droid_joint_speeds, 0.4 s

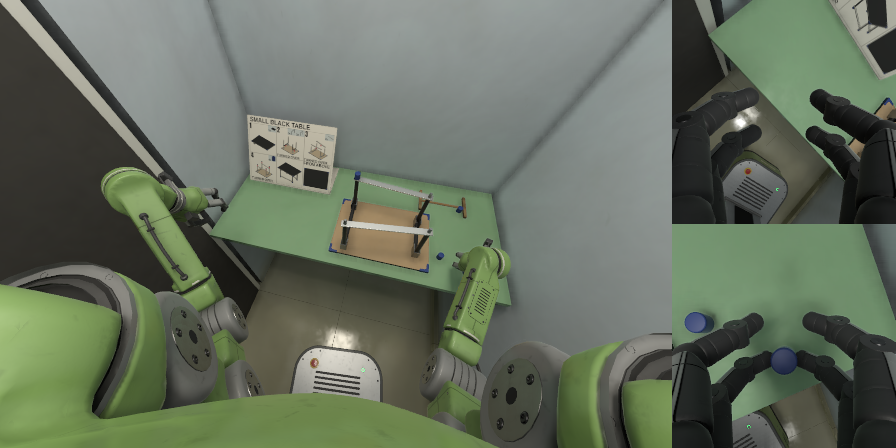R joints 27 -26 55 67 16 -80 113, 483 -431 74, 37 -31 -87, -46 -88 12, 32, tips 19 -24 147, 18 23 146, -18 16 144, -18 -17 145. L joints 40 -19 67 86 69 -137 153, 465 427 301, 50 5 -86, 58 -75 30, 42, tips 19 29 147, 18 -29 147, -18 -28 147, -18 29 147. Torso joints 795. Base. Camera 103 9 830, 56 7 -83, 12 -99 0

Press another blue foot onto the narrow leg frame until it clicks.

[-0.02, 0.01, 0.08, 0.03, 0.09, -0.24, -0.64, 0.75, 0.000, 0.000, 0.000, 0.000, 0.000, 0.000, 0.000, 0.000, 0.000, 0.000, 0.000, 0.000, 0.00, 0.00, 0.00, 0.00, 0.00, 0.00, 0.00, 0.67, 0.000, 0.000, 0.000, 0.000, 0.000, 0.000, 0.000, 0.000, 0.000, 0.000, 0.000, 0.000, 0.000, 0.000, 0.000, 0.000]
